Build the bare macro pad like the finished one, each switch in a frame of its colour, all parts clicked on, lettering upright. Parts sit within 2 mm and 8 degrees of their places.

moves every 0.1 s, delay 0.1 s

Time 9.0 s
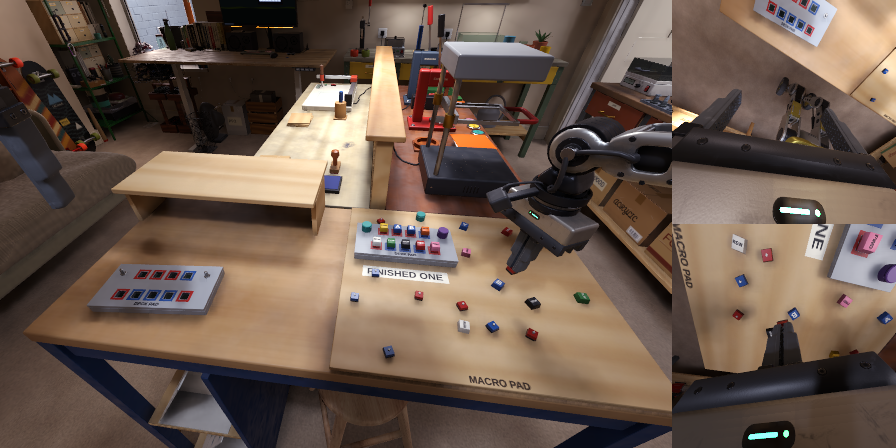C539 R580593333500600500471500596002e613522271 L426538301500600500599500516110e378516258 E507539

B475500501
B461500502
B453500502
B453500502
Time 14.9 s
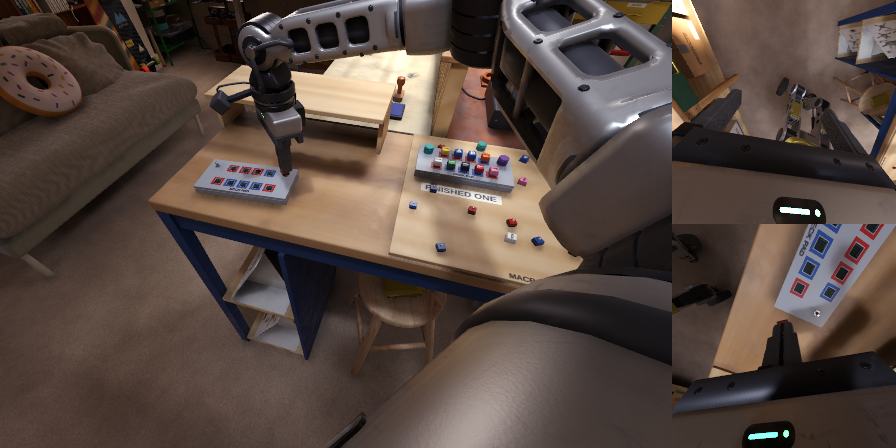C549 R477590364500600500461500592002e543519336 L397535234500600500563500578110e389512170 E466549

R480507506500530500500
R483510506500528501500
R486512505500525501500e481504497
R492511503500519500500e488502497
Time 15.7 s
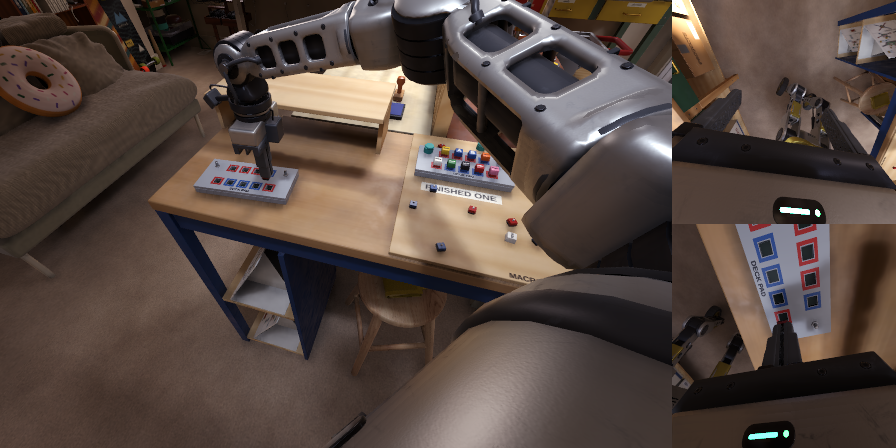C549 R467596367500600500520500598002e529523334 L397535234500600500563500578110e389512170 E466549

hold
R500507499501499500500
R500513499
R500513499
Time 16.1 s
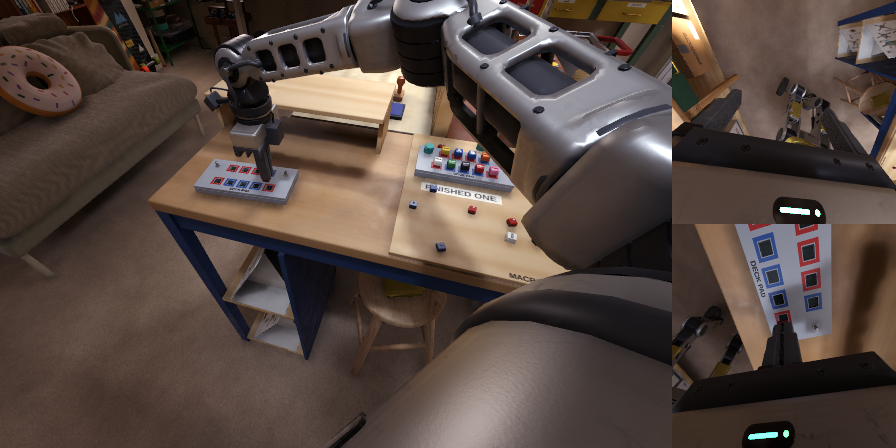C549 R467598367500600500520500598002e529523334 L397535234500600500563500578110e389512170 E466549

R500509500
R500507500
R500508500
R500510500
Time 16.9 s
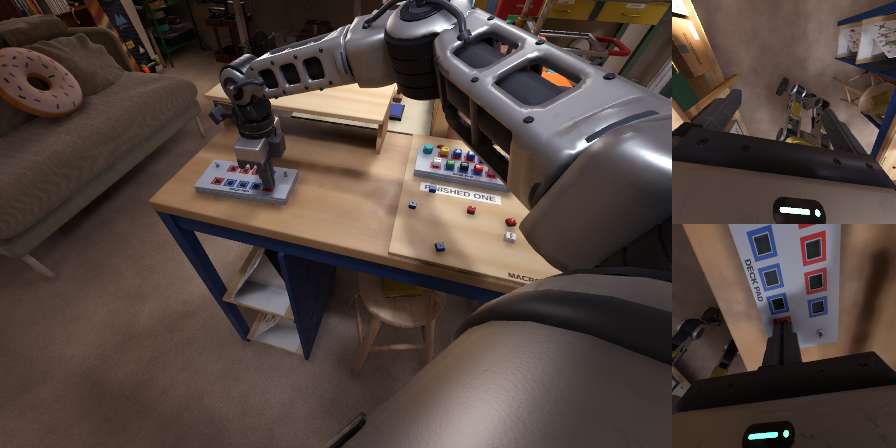C548 R467603368500600501520499598002e528527335 L397535234500600500563500578110e389512171 E466549

R500515500
R500510500
R500504500
R500501500
R500499500
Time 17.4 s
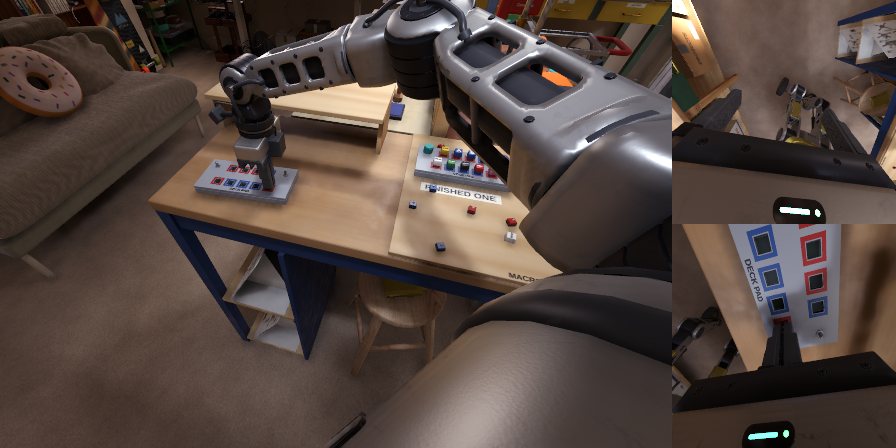C549 R467603367500600500519500598002e528527335 L397535234500600500563500578110e389512170 E466549

hold
hold
hold
R500498500500500500511
hold
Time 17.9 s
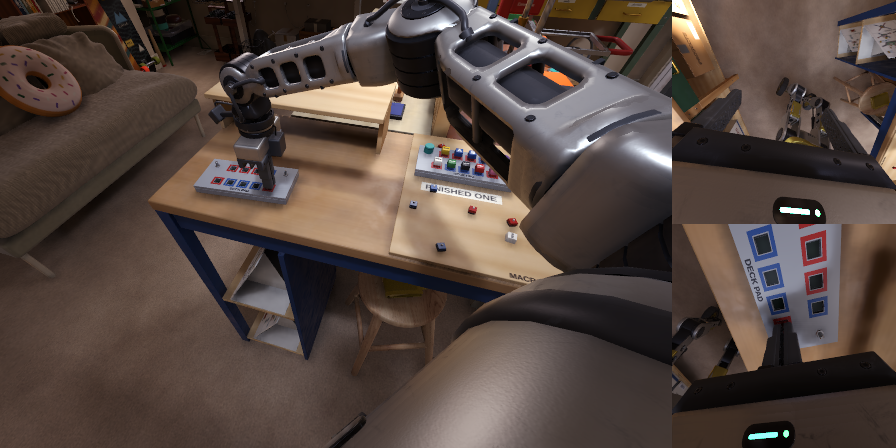C549 R468603367500600500519500598005e529527334 L397535234500600500563500578110e389512170 E466549

hold
hold
R500499500
R500489500
R502480499500500500516
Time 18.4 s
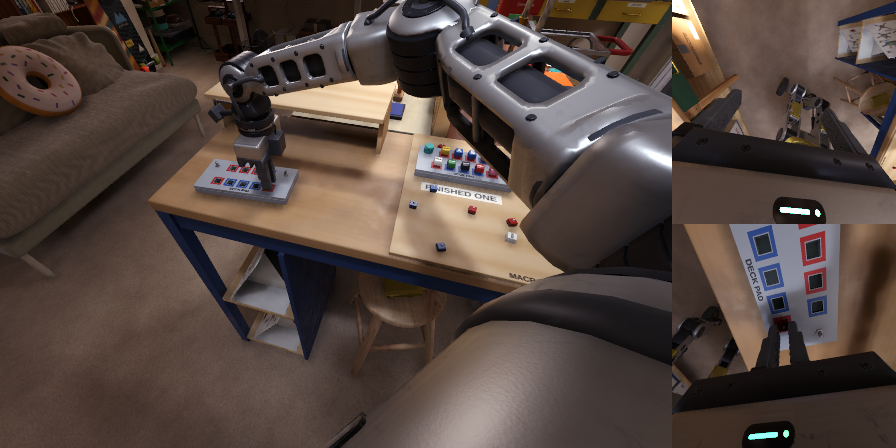C549 R468602367500600500519500598013e529526334 L397535234500600500563500578110e389512170 E466549

R514481493500499500500
R529488486500497500500
R545494480500496500500
R554496476500496500500
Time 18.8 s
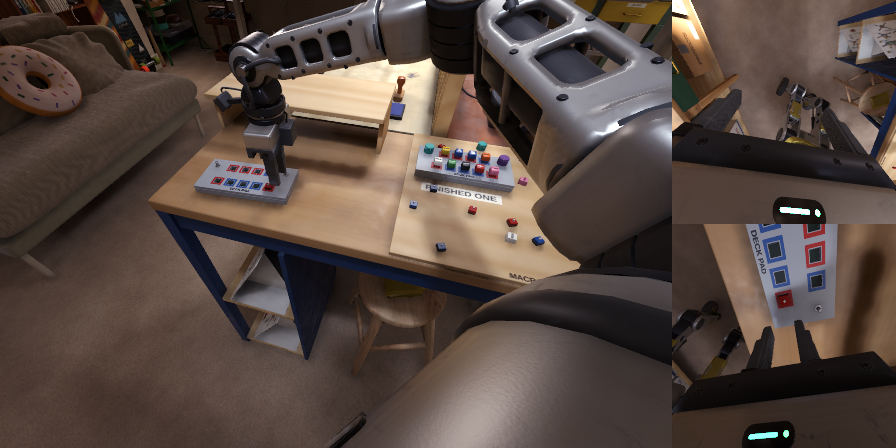C549 R476595363500600501517499599029e537521336 L397535234500600500563500578110e389512170 E466549

R559498473499496500500
R560499473499495499500e561494490
R560500473499495499500e559499485
R559500472499495500500
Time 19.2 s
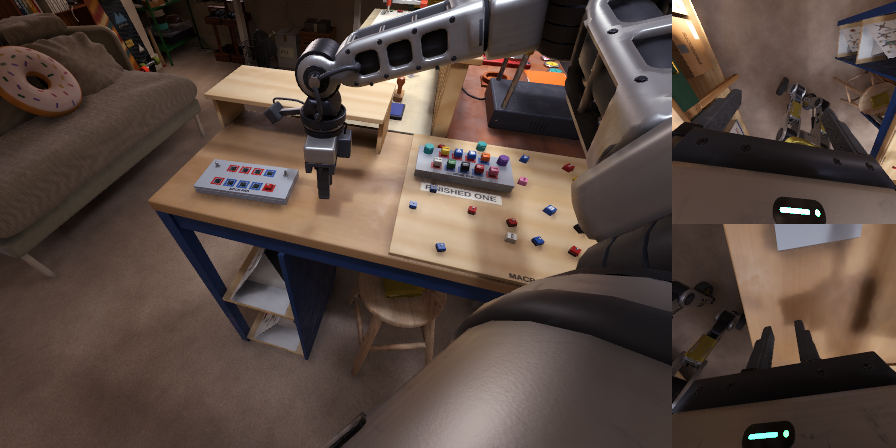C549 R501594351500600501510499600029e564517334 L397535234500600500563500578110e389512170 E466549

R559501472500496500500e562519473
R560502473500496499500
R560505474499495499500
R558507475499495499500
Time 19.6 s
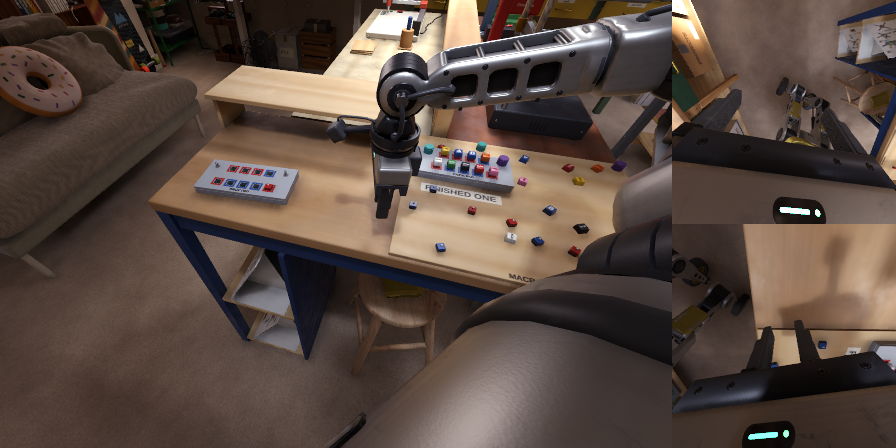C549 R526595339499600501503499600029e592523322 L397535234500600500563500578110e389512170 E466549

R554510476500496499500
R548512479500496499500
R535514485
R521514491499498499500e512512476
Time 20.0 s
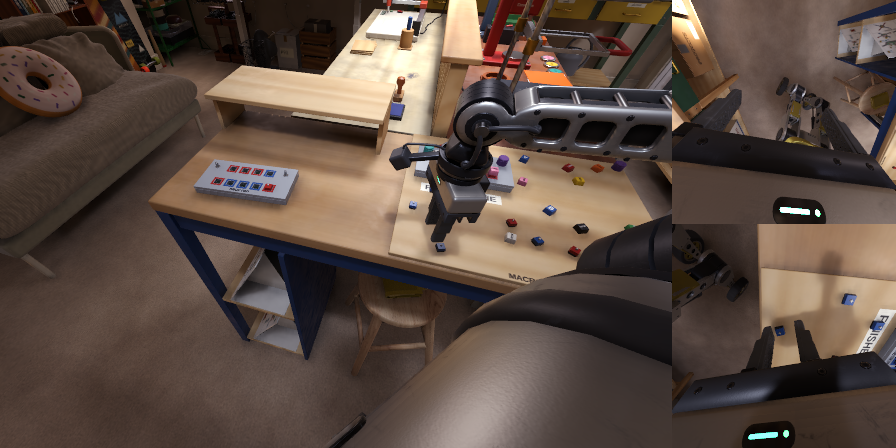C549 R548599329499600501497499600029e611535299 L397535234500600500563500578110e389512170 E466549

R510510496
hold
hold
R500500500
R500500500500500500481
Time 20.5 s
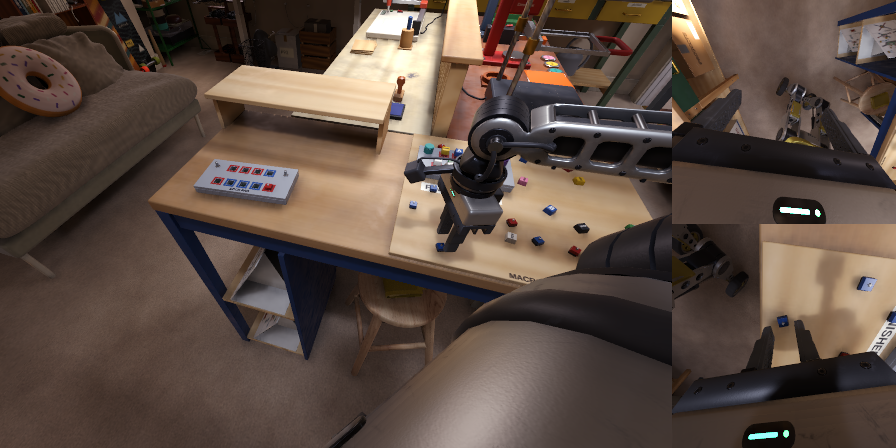C549 R552602328500600500496500600029e615538293 L397535234500600500563500578110e389512170 E466549

R500503500
R499507500
R499508500e498494505
R500507500e498494504
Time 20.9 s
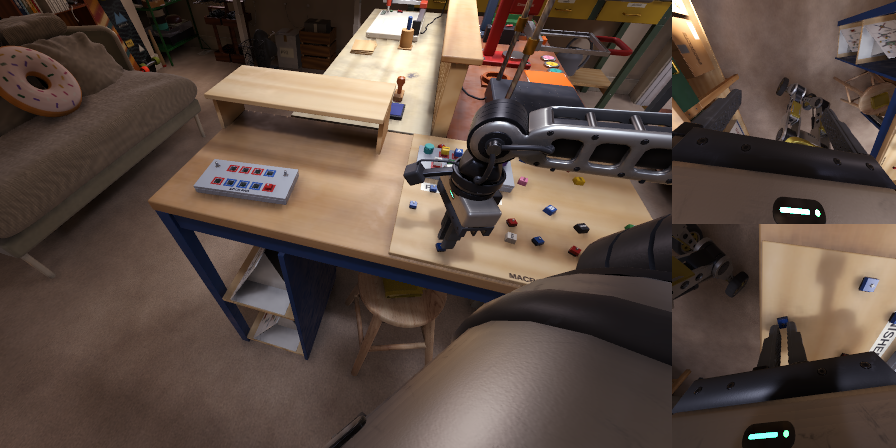C549 R552604328500600500495500600010e614538293 L397535234500600500563500578110e389512170 E466549

hold
R500501500500500500490
hold
hold
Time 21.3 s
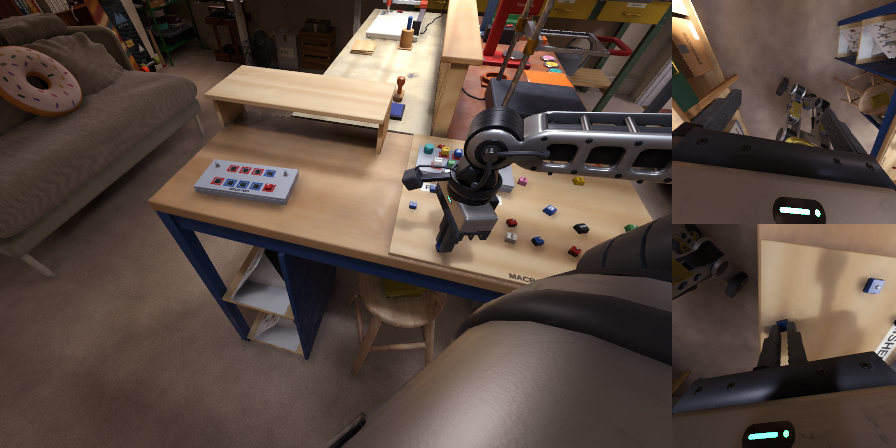C549 R552605328500600500496500600005e614536294 L397535234500600500563500578110e389512170 E466549

hold
R500499500
R500491500
R498482500
R490478504500501500500
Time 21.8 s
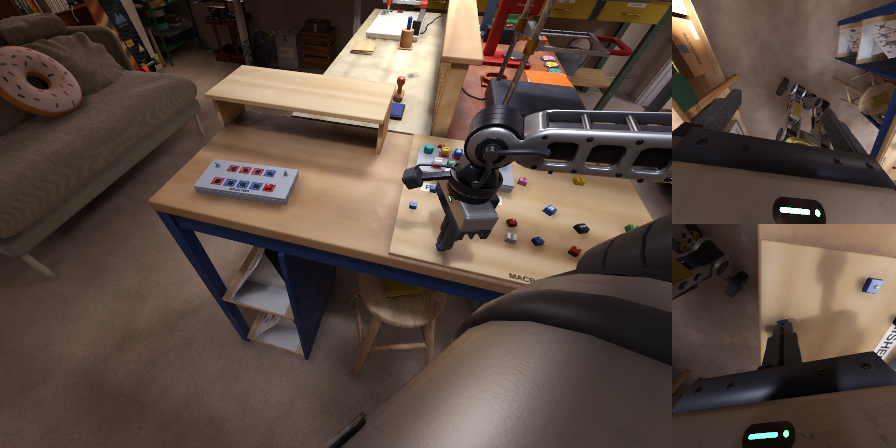C549 R552604328500600500496500600002e614536294 L397535234500600500563500578110e389512170 E466549

R478478510500503500500
R463481517500504499500
R451485522500504500500
R445489524500504500500
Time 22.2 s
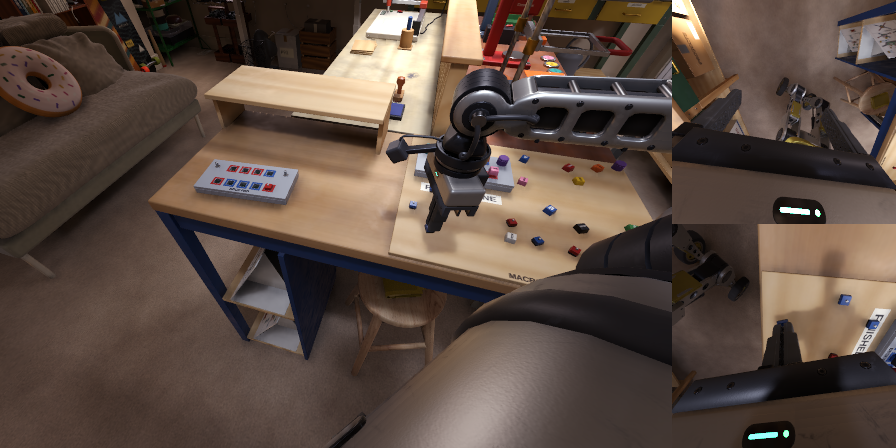C549 R542595332500600500499500600002e608532304 L397535234500600500563500578110e389512170 E466549

R444493524500504500500
R444496524500504501500e445479539
R443498525501504501500
R444499526501504501500
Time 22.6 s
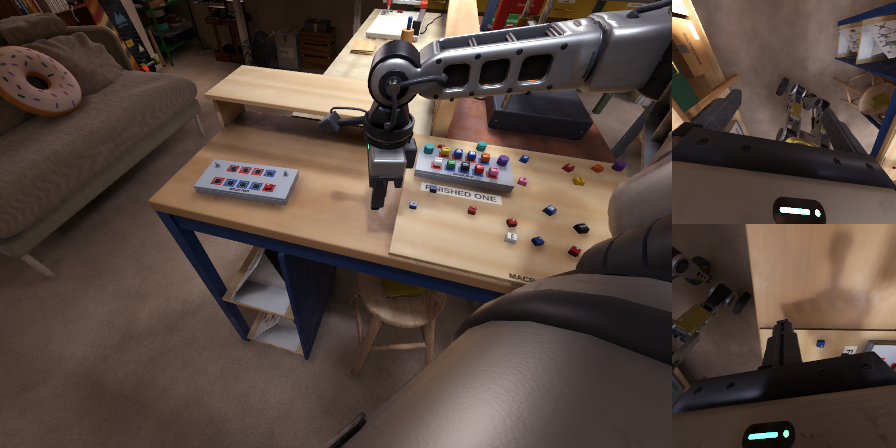C549 R519591342501600499505501600002e587523325 L397535234500600500563500578110e389512170 E466549

R444501525500504501500
R444501525500504500500
R444501525501504500500
R444502525501503501500
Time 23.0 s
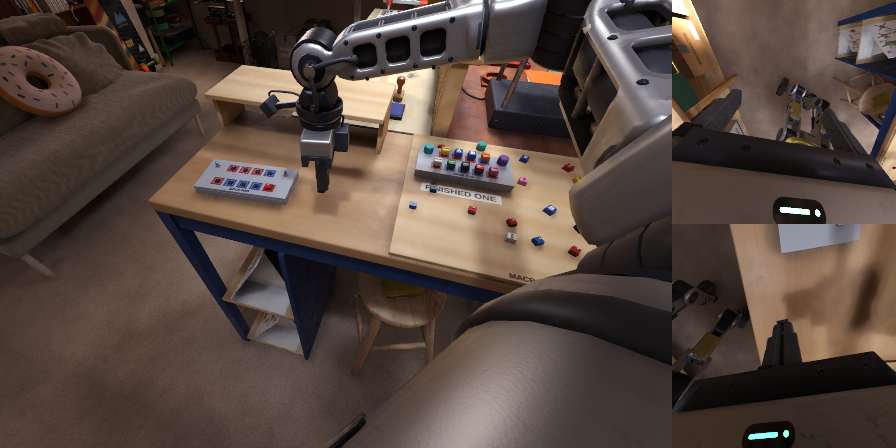C549 R494591353501600499512501599002e561520335 L397535234500600500563500578110e389512170 E466549

R446504525501503501500
R450507524501504500500
R456508521501503500500
R468509516501502500500
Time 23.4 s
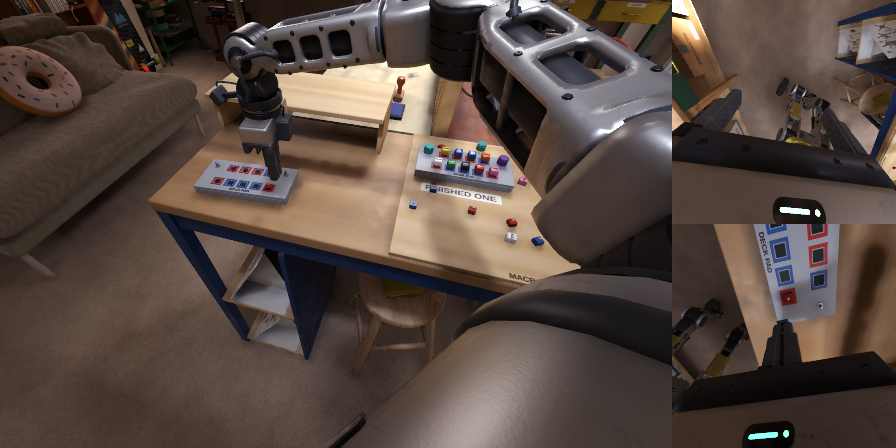C549 R471593364501600500518500598002e535524336 L397535234500600500563500578110e389512170 E466549

R480510510501502500500
R491507506
hold
hold
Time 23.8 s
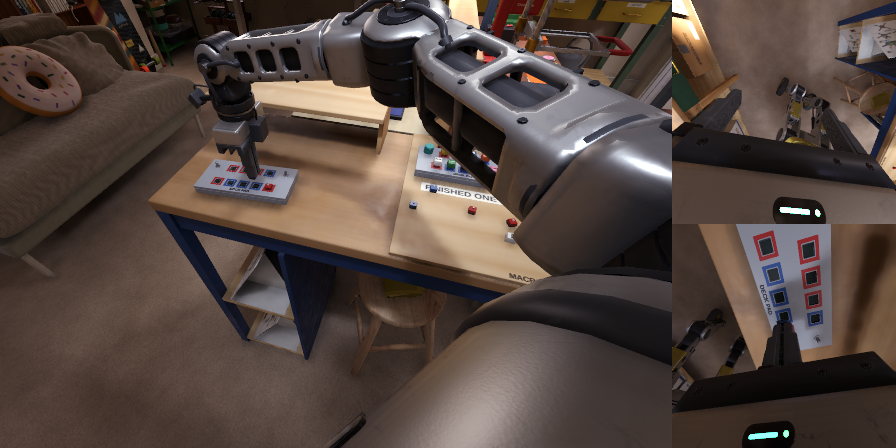C549 R460596368501600500520500598002e521528332 L397535234500600500563500578110e389512170 E466549

hold
hold
R501507500499499501500
R501513500
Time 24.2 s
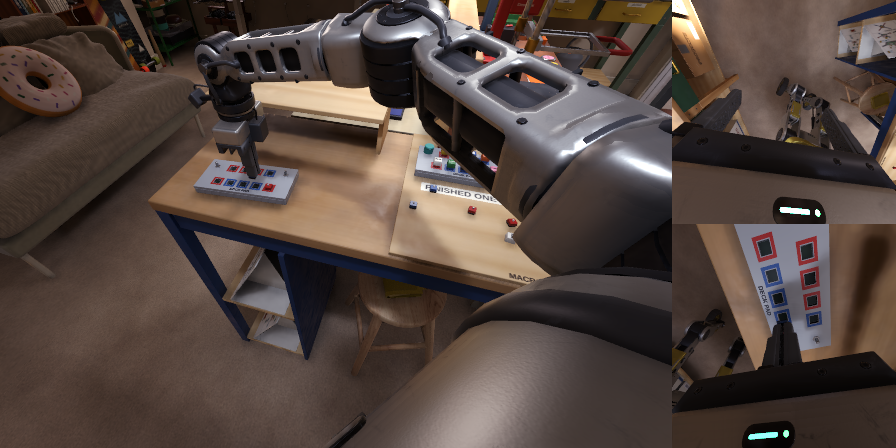C549 R460596369500600501520499598002e521528332 L397535234500600500563500578110e389512170 E466549

R500513500
R499509500
R500507500
R500507500
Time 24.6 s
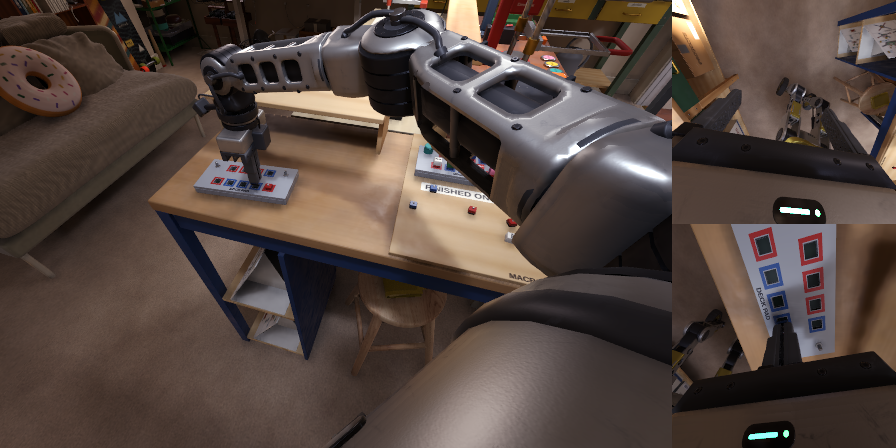C549 R460601368499600500519500598002e521531332 L397535234500600500563500578110e389512170 E466549

R500509500
R500512500
R500514500
R501516500
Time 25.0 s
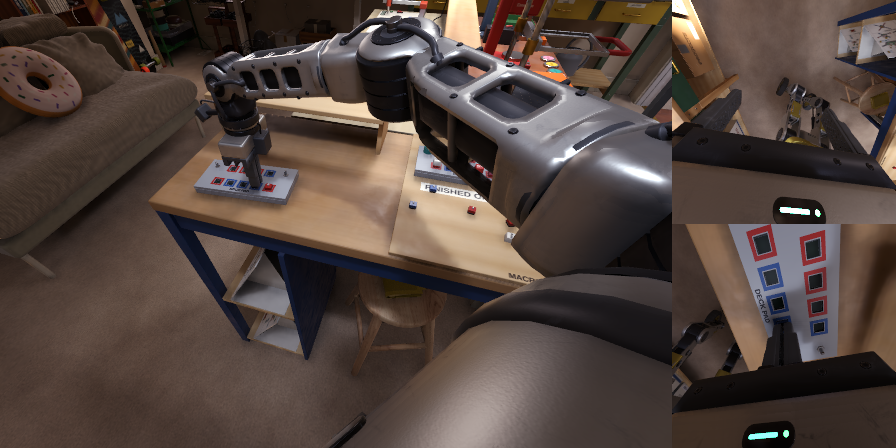C548 R460603369499600500520500598002e520533332 L397535234500600500563500578110e389512170 E466549

R501517500
R501516500
R501511500
R501505500
R500502500
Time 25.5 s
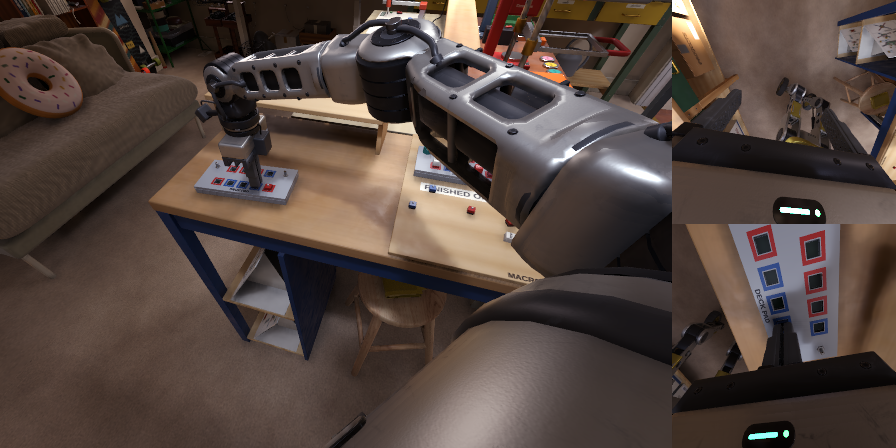C548 R460603369499600500520500598002e520533333 L397535234500600500563500578110e389513170 E466549

R500500500
hold
hold
R500499500
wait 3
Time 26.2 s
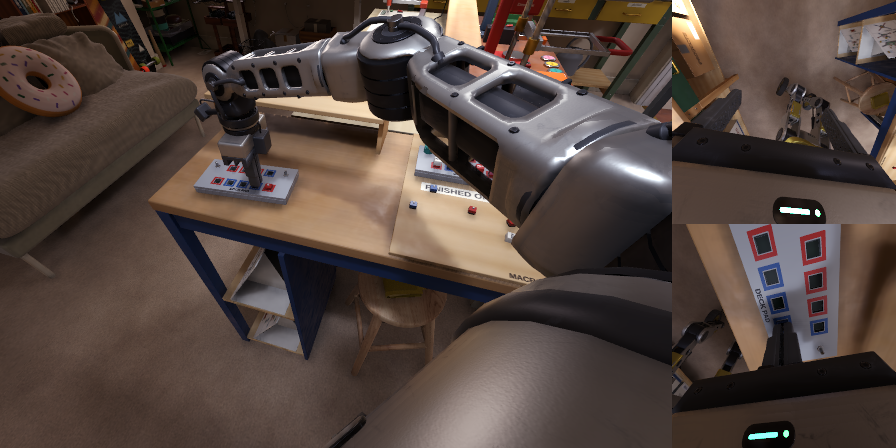C549 R460603368500600500519500598002e521532332 L397535234500600500563500578110e389512170 E466549

R500496501
R500492501
R500487500
R500484499e501488500
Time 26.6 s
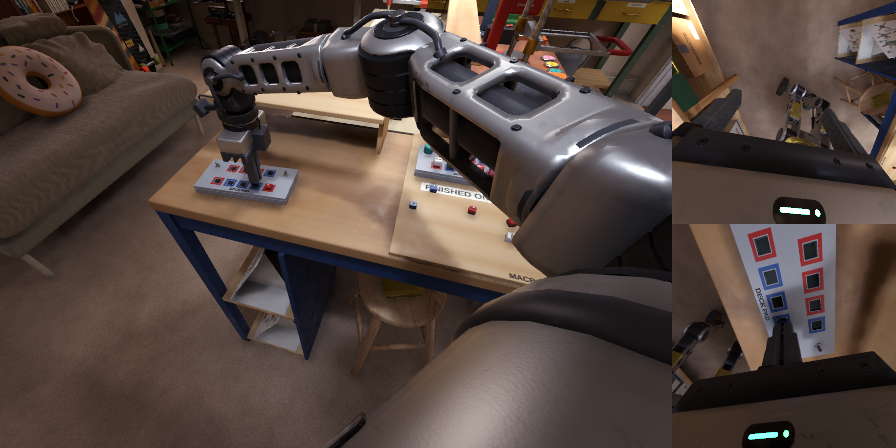C549 R460601369499600500519500598002e521531332 L397535234500600500563500578110e389512170 E466549

R500489500
R500496500
hold
hold
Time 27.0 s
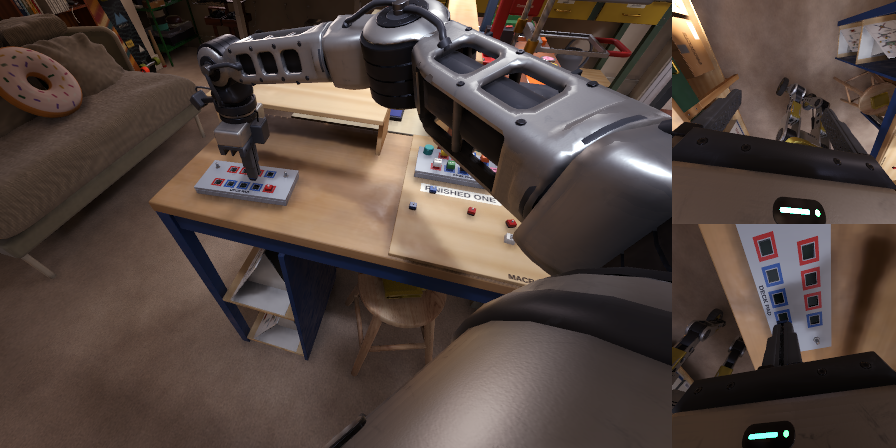C549 R460597368500600500519500598002e521529332 L397535234500600500563500578110e389513170 E466549

R500506500
R500511500
R500512499500500499500
R500509500
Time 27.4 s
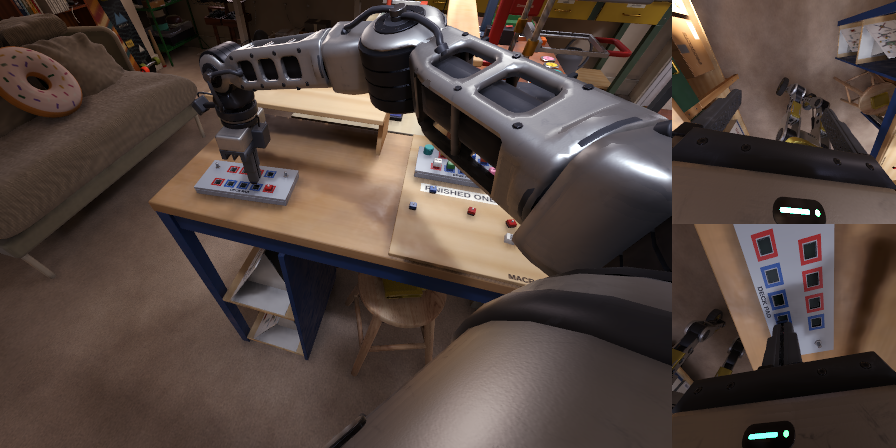C549 R460600368500600500519501598002e521530332 L397535234500600500563500578110e389513170 E466549

R500508500
R500508500
R500509500
R500511500
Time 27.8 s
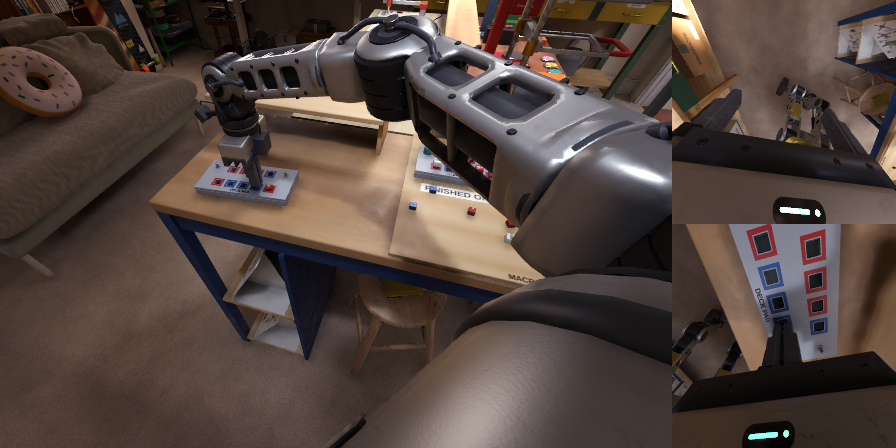C549 R460604368500600500520500598002e520532332 L397535234500600500563500578110e389513170 E466549

R500515500
R500518500
R500519500
R500517500
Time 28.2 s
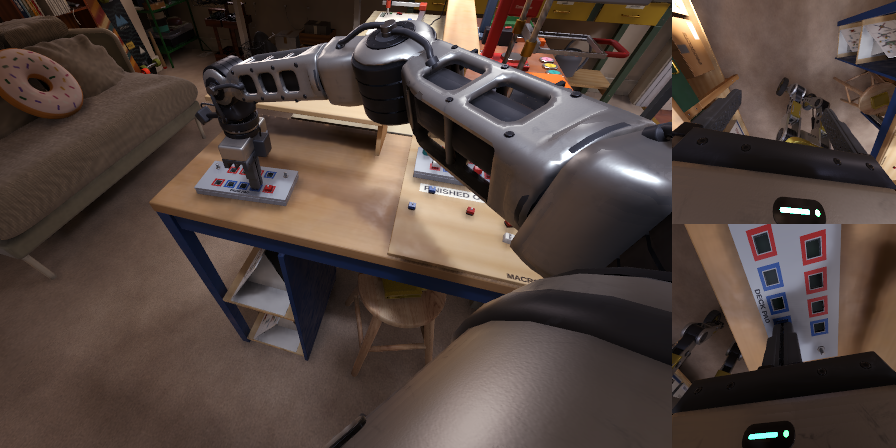C548 R460604369500600500520500598002e519533333 L397536234500600500563500578110e388513171 E466549

R500511500
R500504500
R500501500
R500499500
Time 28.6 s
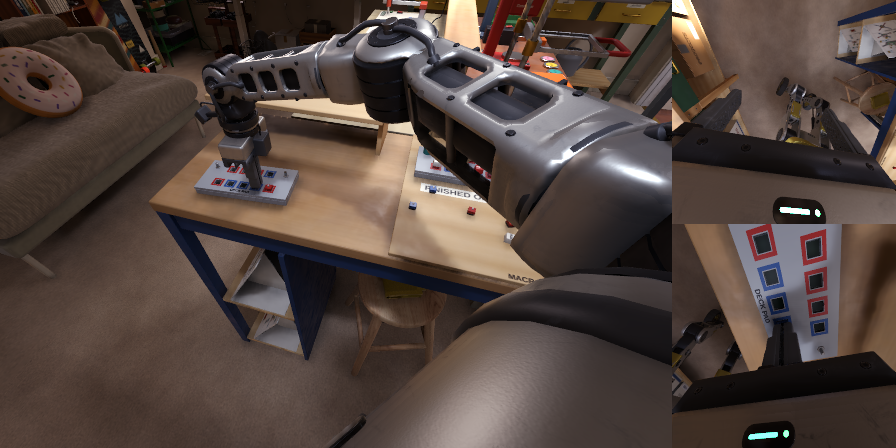C549 R460604368500600500519500598002e520533332 L397536234500600500563500578110e389513170 E466549

hold
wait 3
R500499500500500500511
hold
hold
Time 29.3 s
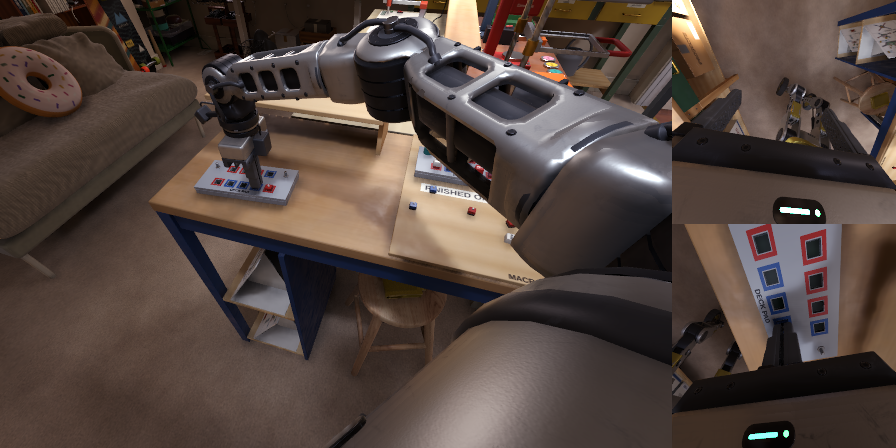C549 R460604368500600500520500598007e520532332 L397535234500600500563500578110e389513170 E466549

hold
R500494500
R500483500
R508477500500501500518
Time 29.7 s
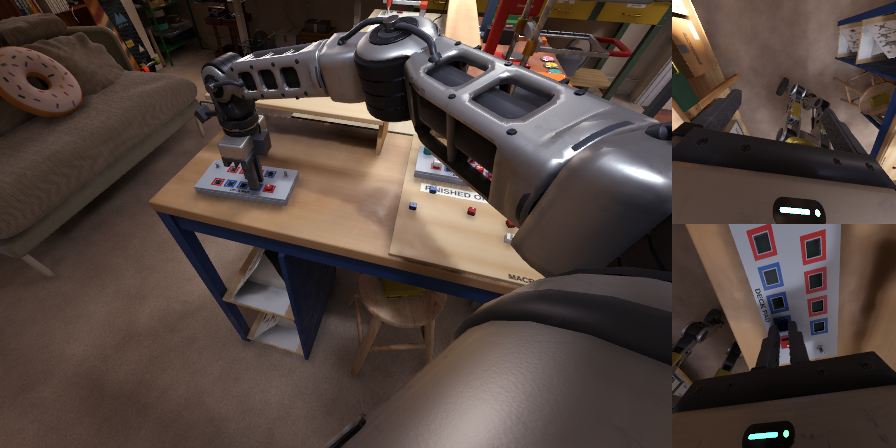C549 R460603368500600500520500598013e520532332 L397535234500600500563500578110e389513170 E466549

R522480501500502500500
R539486503500503500500
R555492503500504500500
R564496503500505500500
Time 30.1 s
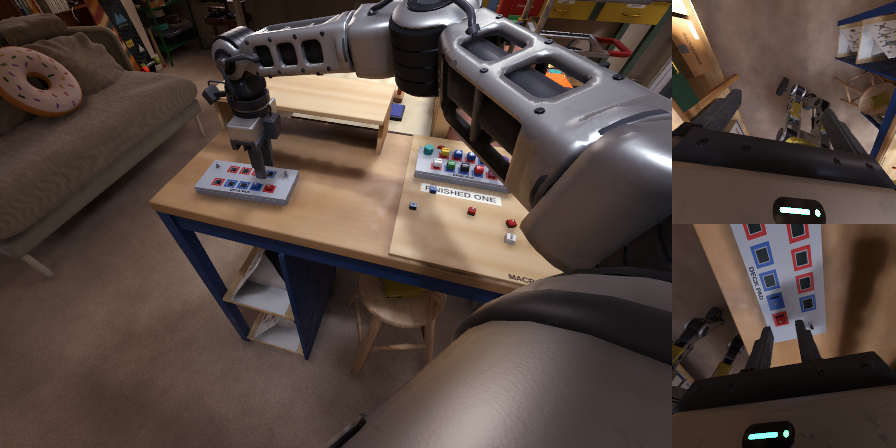C549 R469594369500600500522500598031e532526335 L397535234500600500563500578110e389513170 E466549

R566499503499505500500
R566500503499504500500e558495495
R566501503500504500500e556495490
R565500503500505500500
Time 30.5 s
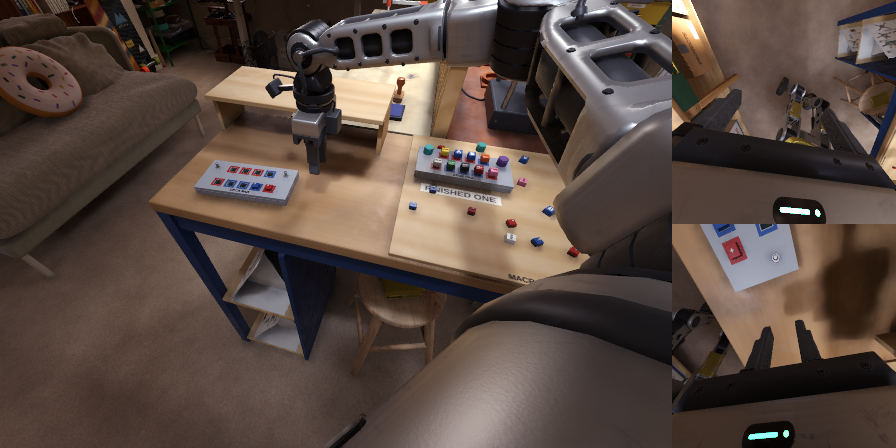C549 R497593370500600500529500596031e559522335 L397535234500600500563500578110e389513170 E466549

R566500503499505499500
R566501503499505499500
R566500503500505499500
R566500503500505499500
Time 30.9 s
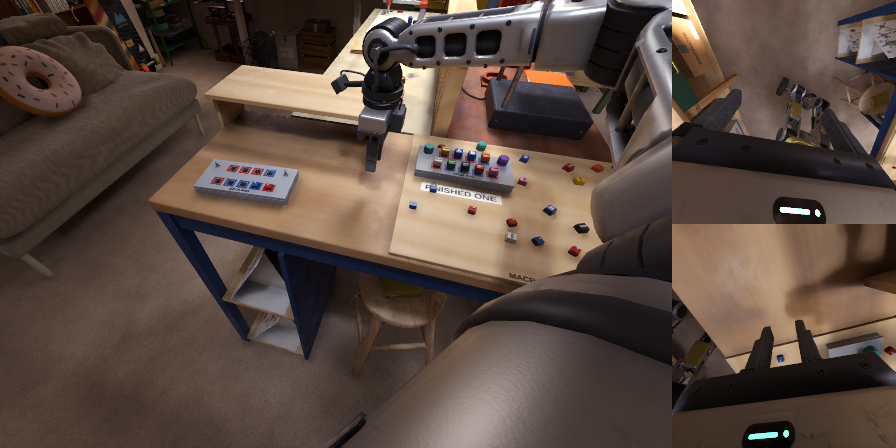C549 R526593371500600500536500593031e582523328 L397535234500600500563500578110e389512170 E466549

R566500503500505500500
R566500504500505500500
R566500503500505500500
R565500503500505499500
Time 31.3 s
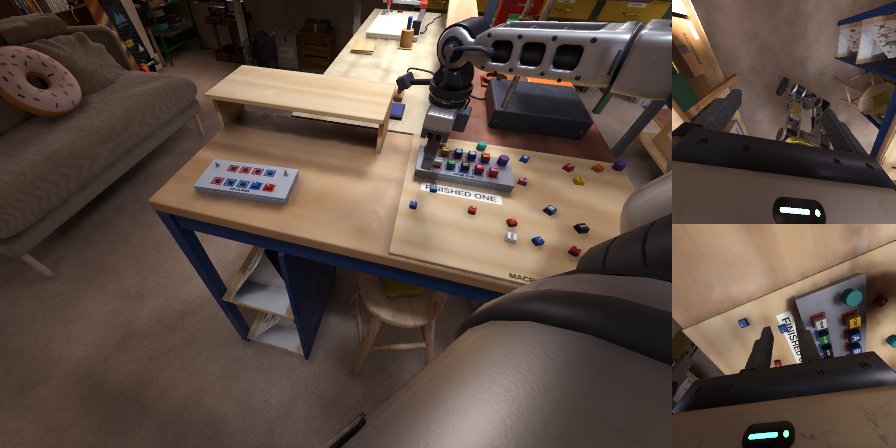C549 R555593372499600500543500590031e599528316 L397535234500600500563500578110e389512170 E466549

R565500503500505499500
R566501504500505499500
R566501503500505500500
R562505503500504500500
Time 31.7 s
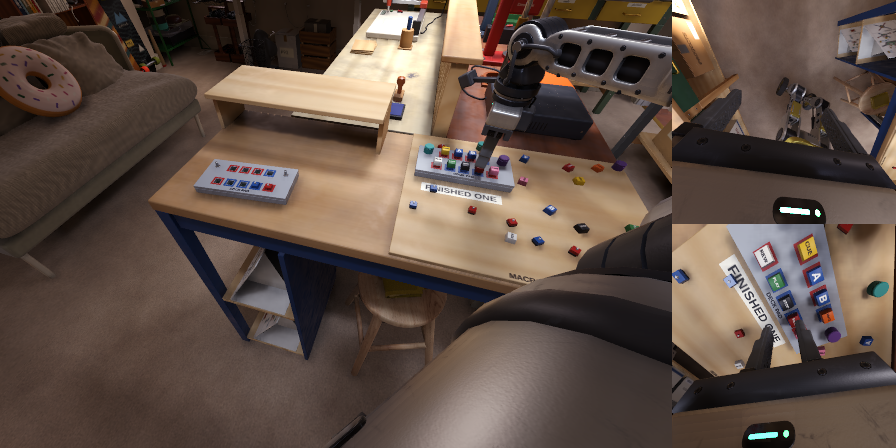C549 R584593374500600500549500587031e608531306 L397535234500600500563500578110e389512170 E466549

R554512503500504499500
R541518502500504499500
R524521501
R510516501500501499500
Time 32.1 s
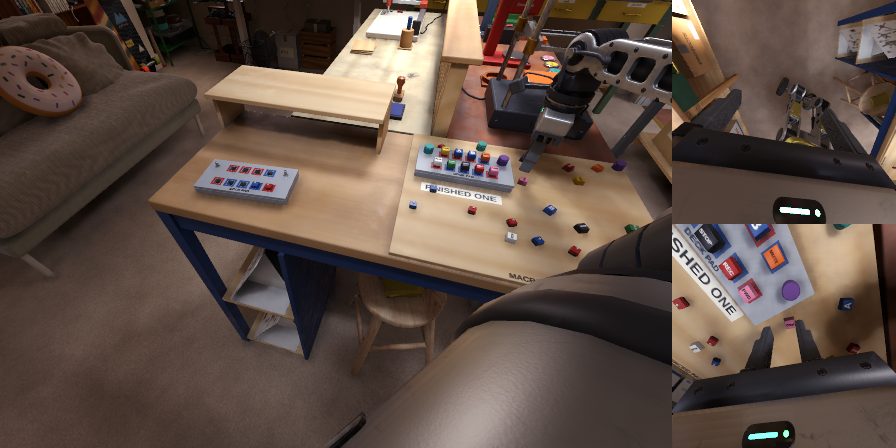C549 R607597374500600500555500584031e609532303 L397535234500600500563500578110e389512170 E466549

R503508501
hold
hold
hold
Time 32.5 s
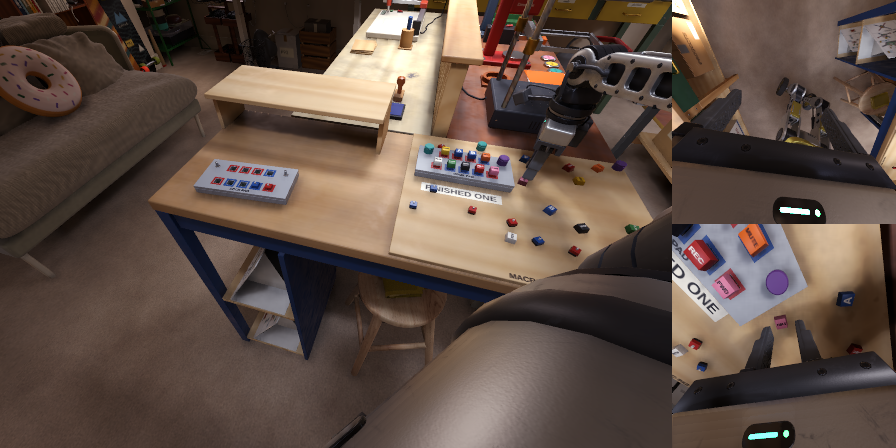C549 R610602374501600500556500583031e609532304 L397535234500600500563500578110e389512170 E466549

hold
hold
R499500500
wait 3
R499510498500500501500
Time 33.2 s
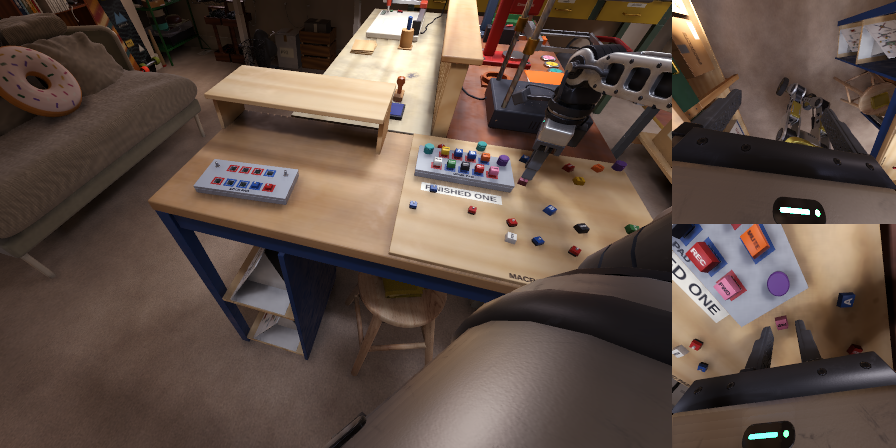C549 R609602375501600500556500583031e609532304 L397535234500600500563500578110e389512170 E466549

R498519497
R499517498
R499510500
R500504500
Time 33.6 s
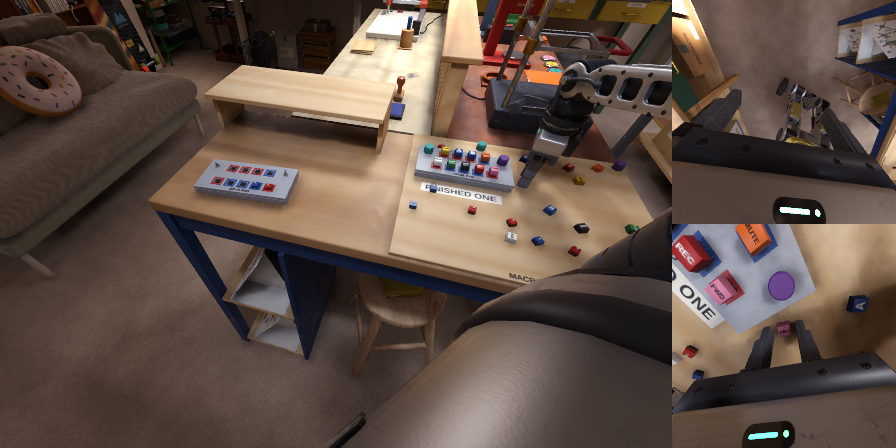C549 R609607374500600500556500583031e608532305 L397535234500600500563500578110e389512170 E466549

R500501500500501500476
hold
hold
hold
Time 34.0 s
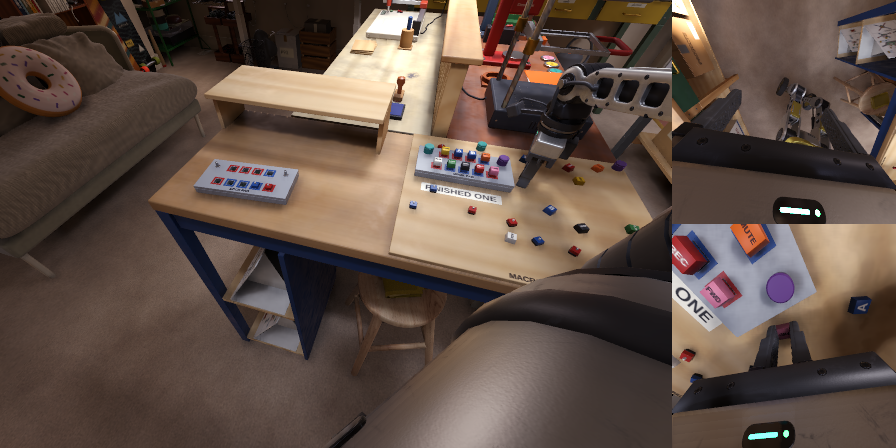C549 R609608374500600500556500583017e608532305 L397535234500600500563500578110e389512170 E466549

R500499499
R500491499
R499481500501499500500
R495472500500493500500
R487467500500487500500
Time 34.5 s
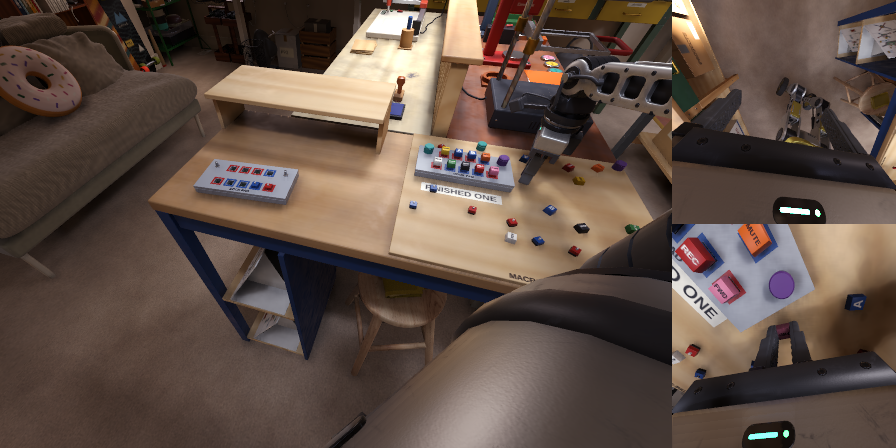C549 R609604374500600500556500583017e609532303 L397535234500600500563500578110e389512170 E466549

R469471499500482500500
R450479498500478500500
R439489497500476500500
R435496497499476500500
